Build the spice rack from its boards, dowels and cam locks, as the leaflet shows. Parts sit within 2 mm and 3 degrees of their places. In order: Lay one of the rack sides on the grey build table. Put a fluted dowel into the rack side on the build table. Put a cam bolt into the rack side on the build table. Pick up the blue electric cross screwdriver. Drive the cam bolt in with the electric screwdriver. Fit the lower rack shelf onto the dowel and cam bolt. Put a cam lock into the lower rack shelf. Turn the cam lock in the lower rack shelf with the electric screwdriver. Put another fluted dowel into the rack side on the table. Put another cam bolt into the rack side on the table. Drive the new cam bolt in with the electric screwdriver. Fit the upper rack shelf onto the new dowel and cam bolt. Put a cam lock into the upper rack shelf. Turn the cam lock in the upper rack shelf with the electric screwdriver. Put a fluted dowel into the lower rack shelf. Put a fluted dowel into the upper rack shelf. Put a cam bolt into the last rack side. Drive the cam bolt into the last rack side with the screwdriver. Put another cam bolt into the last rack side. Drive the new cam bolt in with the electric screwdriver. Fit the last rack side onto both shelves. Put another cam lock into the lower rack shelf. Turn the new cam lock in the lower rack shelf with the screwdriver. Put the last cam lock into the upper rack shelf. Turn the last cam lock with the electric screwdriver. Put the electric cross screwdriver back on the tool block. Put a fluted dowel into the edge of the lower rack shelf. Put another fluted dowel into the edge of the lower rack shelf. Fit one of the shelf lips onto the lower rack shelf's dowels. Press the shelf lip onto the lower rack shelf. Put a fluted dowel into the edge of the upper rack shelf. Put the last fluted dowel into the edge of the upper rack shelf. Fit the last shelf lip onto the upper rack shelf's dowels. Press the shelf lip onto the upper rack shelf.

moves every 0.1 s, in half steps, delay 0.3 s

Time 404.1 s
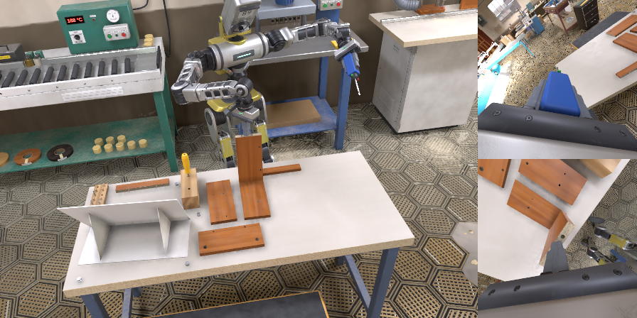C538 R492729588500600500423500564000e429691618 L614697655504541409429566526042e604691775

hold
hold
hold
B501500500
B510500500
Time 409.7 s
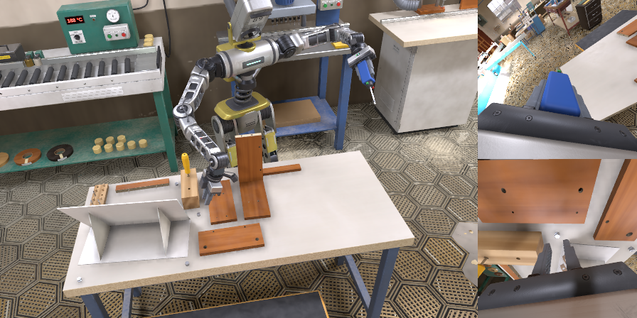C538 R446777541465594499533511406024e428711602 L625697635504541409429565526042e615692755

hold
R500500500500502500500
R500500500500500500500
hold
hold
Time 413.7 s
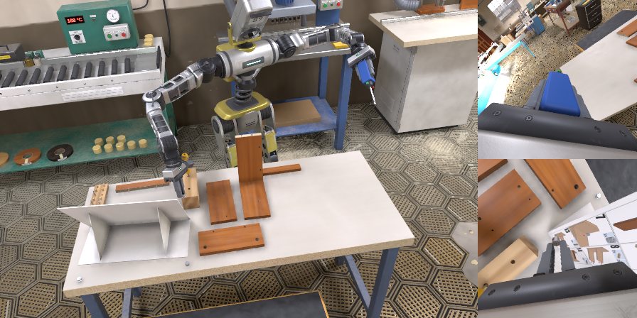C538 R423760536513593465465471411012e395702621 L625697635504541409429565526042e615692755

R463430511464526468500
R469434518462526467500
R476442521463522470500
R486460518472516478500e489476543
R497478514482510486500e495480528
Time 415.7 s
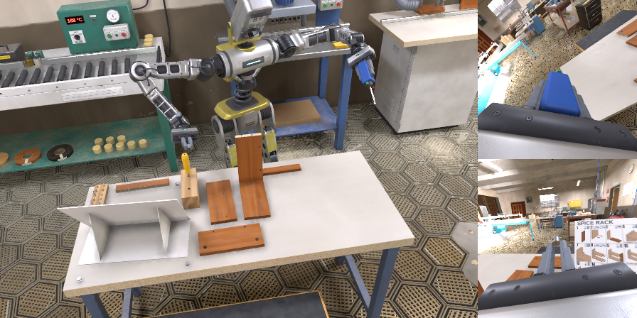C538 R433731574526492404404485476012e379679648 L625697635504541409429565526042e615692755

R587570551508496492500
R585576546512498496500
R583582541518502499500
R581588535524506499500
R577592529529508499500
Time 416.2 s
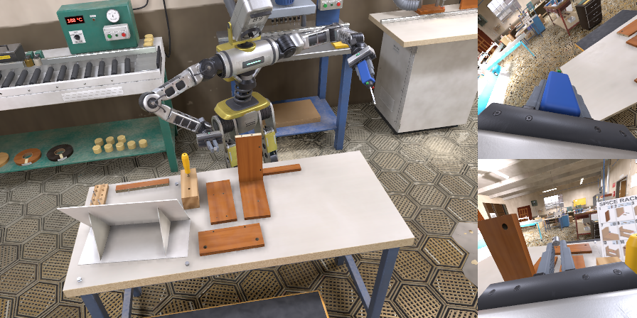C538 R458749590529490405404495471012e388707630 L625697635504541409429565526042e615692755

R567594521533514503500
R556594512539520505500
R544582508536520506500
R532564507528516505500
R518540503518510503500e524530516
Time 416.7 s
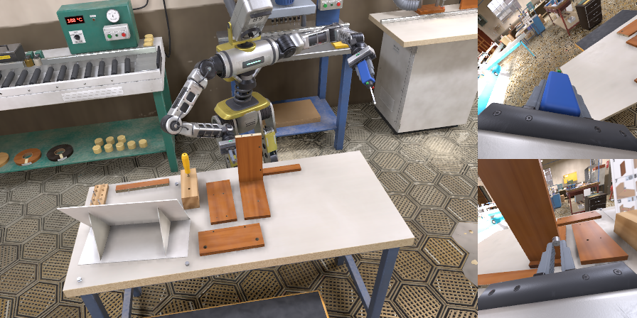C538 R480776599519516403402501480012e408735626 L625697635504541409429565526042e615692755

R508516501508504501500
hold
R499500502
hold
hold
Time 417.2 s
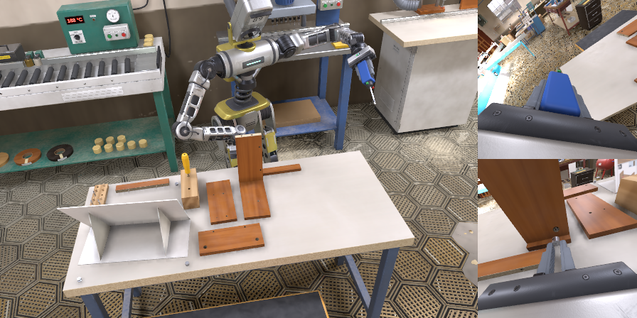C538 R487788600508535407400500491012e418746629 L625697635504541409429565526042e615692755

hold
R499500480
R500500463
R499500465502500501500
R499500476
R500500485
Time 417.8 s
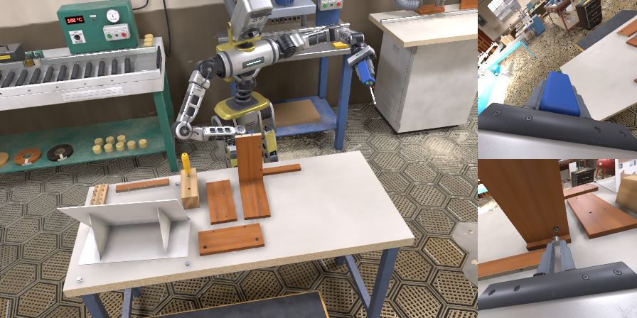C538 R487788599508534406400500491012e417745629 L625697635504541409429565526042e615692755

R500500489
R500500494
R500502496
R500502496
R500502496
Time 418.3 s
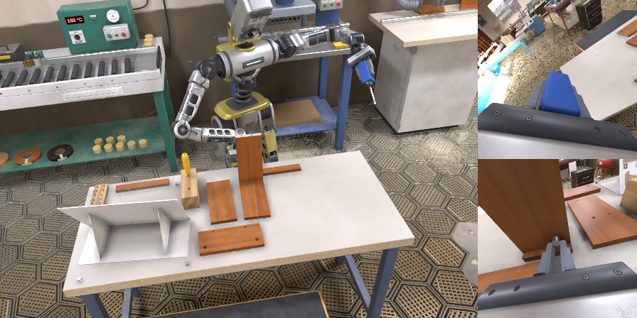C538 R487788592508535407400500491012e417743627 L625697635504541409429565526042e615692755

R500500496
R500500494
R501500492
R500500494
R500500496
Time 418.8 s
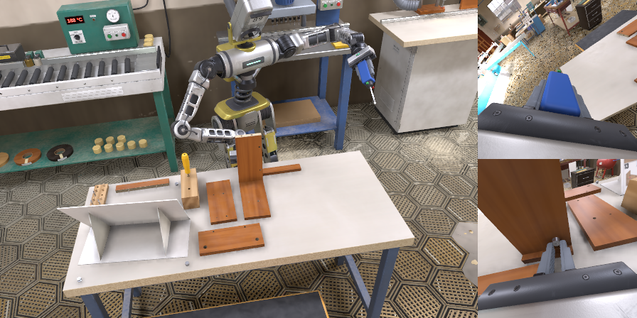C538 R487789591508535407400500491012e417743627 L625697635504541409429565526042e615692755

hold
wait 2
R501500498500500500512
hold
R501500498
hold
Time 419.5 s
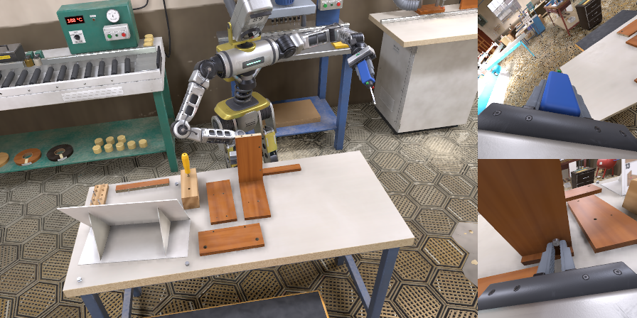C538 R487789590508535407400500491012e417743627 L625697635504541409429565526042e615692755

R497494512e502498496
R496486535e499502502
R496482552e497508512
R495482559e493516527
R494486545e490518528
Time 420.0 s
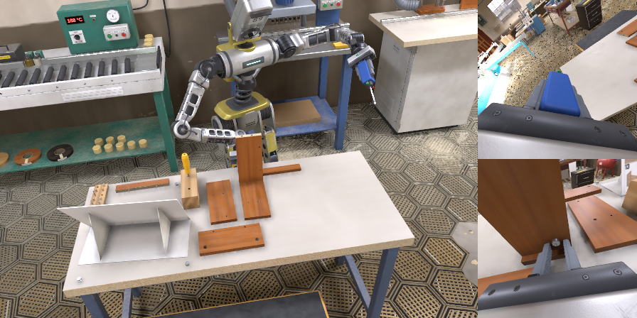C538 R487788591508535407400500491024e417743626 L625697635504541409429565526042e615692755

R496492520e496510516
hold
hold
R500502500
hold
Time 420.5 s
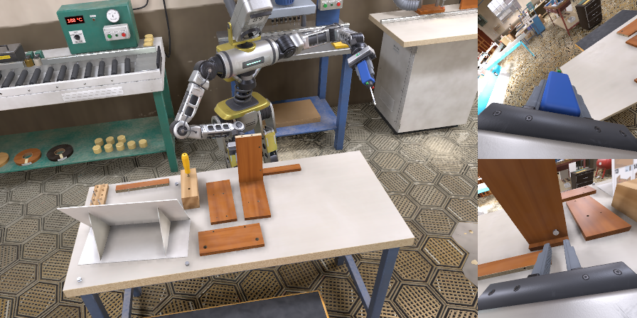C538 R485784602508535407400500491024e415746631 L625697635504541409429565526042e615692755

R503500503500498500520
R513492521494482504500
R525486539488464508500
R530488543485456511500
R522494531488468508500
R508498512494486504500
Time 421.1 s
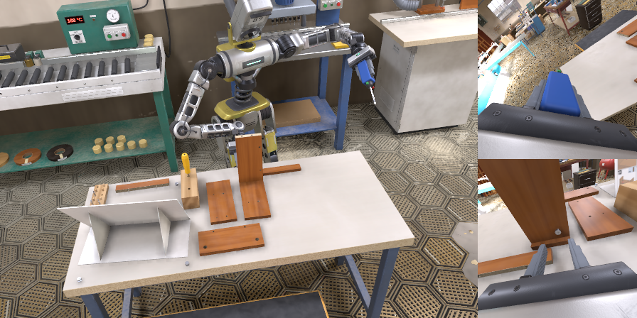C538 R487784604513534407401498485044e415745631 L625697635504541409429565526042e615692755

hold
hold
R520490498491482505500
R542482498482462512500e498474473
R550480499480454518500
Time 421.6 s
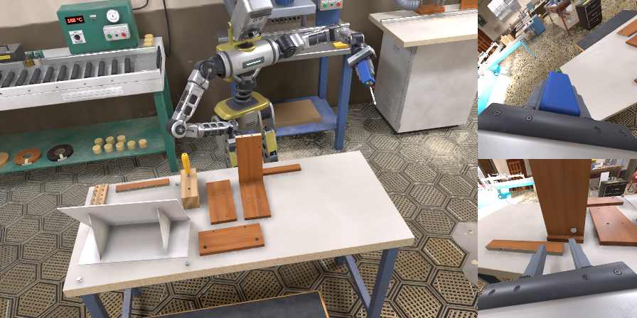C538 R491782611533527410407490464044e412743631 L625697635504541409429565526042e615692755

R551482502480452518500
R551484508480452518500
R551486512480452518500
R550486516480452518500
R547486517480452518500e501466472
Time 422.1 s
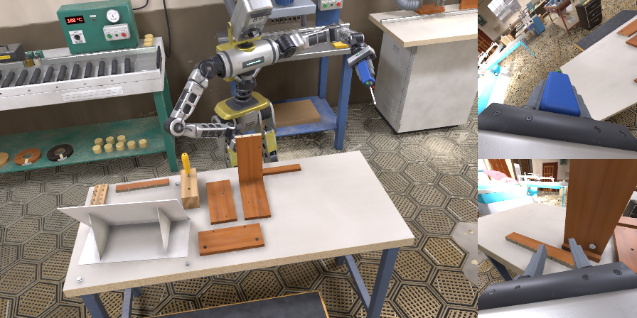C538 R500778610554521419422476442044e411737625 L625697635504541409429565526042e615692755

R545486521478452517500e505466472
R543486522476454516500e506468474
R540484523477454514500
R538480522477454514500
R536480523474454515500
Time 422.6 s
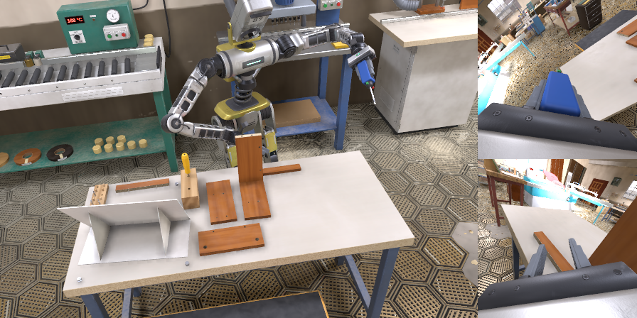C538 R515774615585519450465449421044e411729618 L625697635504541409429565526042e615692755

R531478524471454514500
R527476524469456511500
R523472523469456511500
R519468521469456511500
R516466519468458510500
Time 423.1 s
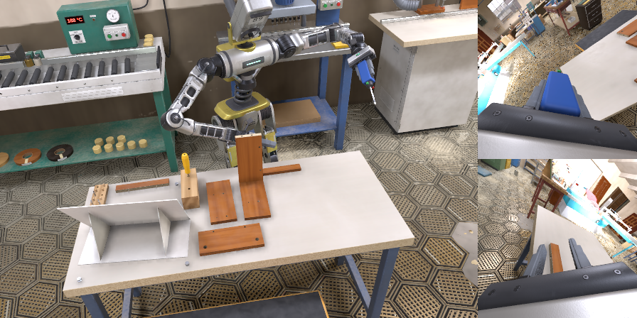C538 R525769621596523482504430429044e413720612 L625697635504541409429565526042e615692755

R512466518466460510500
R509462515466460510500
R504458510465460512500
R499458508463460511500
R494456504463460511500
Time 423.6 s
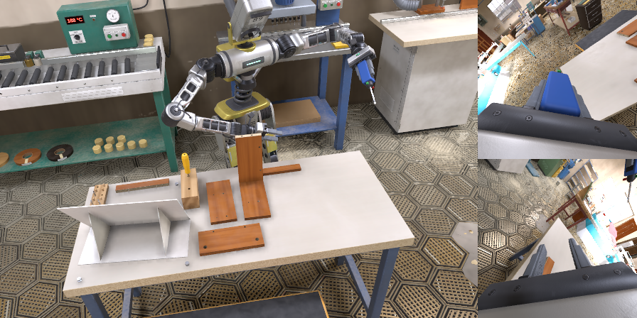C538 R531760627593534515538414467044e416710607 L625697635504541409429565526042e615692755

R489454500465460512500
R484452496465460512500
R480452492464462513500
R475450487463462515500
R471450481465462516500
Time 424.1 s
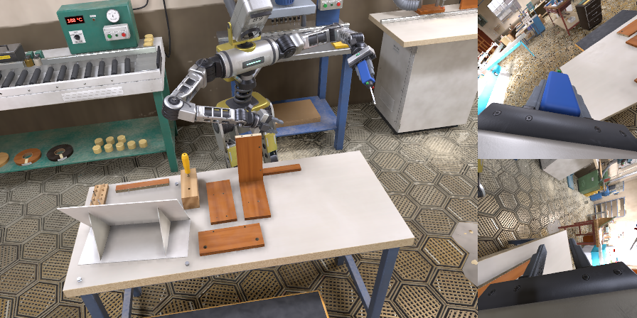C538 R530748628578553534551415515044e418700604 L625697635504541409429565526042e615692755

R467452476467462517500
R463456470466462519500
R459458464466462520500
R457460458467462521500
R453464450469462524500
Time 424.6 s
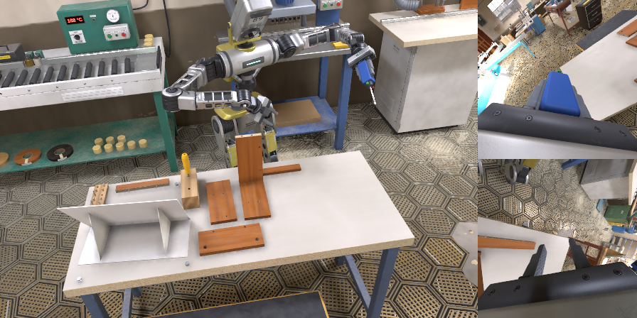C538 R523734624556575537547435560044e420689603 L625697635504541409429565526042e615692755

R449468445469460524500
R446476437469460524500e512466503
R445486428469462522500
R446496421469460522500
R448506420472462521500
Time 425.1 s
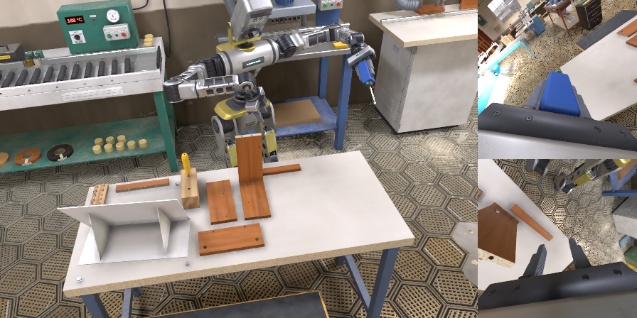C538 R510723611526593525528468590044e424680602 L625697635504541409429565526042e615692755

R458510429476468516500
R469514444483476510500
R482510469491488505500
hold
R500502500
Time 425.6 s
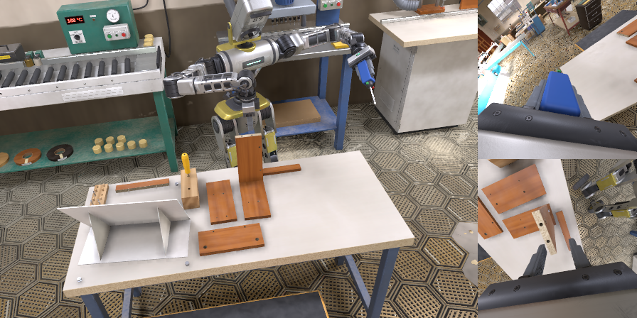C538 R496722591503600504497496600044e424676603 L625697635504541409429565526042e615692755

hold
hold
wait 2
R500524500
R500552500e496514498
R500574500e497520497
